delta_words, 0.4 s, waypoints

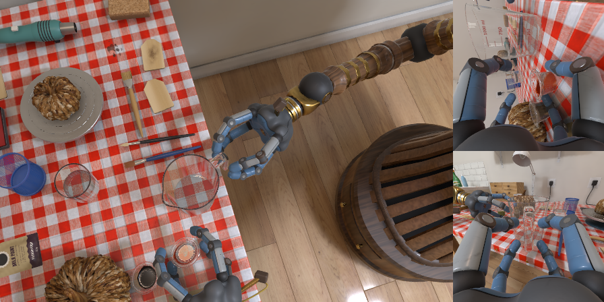R 21 886 251, -77 0 -64, -45 71 54, 61, tips 0 -40 178, 39 1 178, 0 40 179, -39 -1 179. L -72 913 50, -51 34 79, 73 66 19, 97, tips 0 59 179, 58 0 179, 0 -58 178, -58 0 179. Camera 970, 2 96 29, 100 -2 0

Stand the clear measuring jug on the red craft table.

R right 14 up 2 away 11 close 1t500500500i500500500m500499500r499500500 L right 10 up 12 near 17 open 1t500500500i500500500m500500500r500500500
